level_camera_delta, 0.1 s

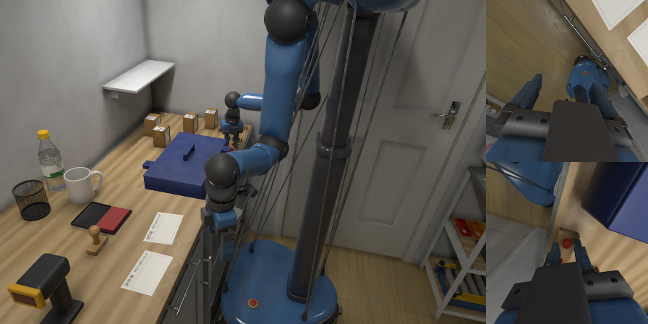R -7 779 1375, 0 100 0, -95 0 -30, 30. L -19 639 624, 0 100 0, -38 0 93, 94. Base. Camera 1639, 3 53 85, 100 -6 0

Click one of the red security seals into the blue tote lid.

R500508500 L500500500 B500500500
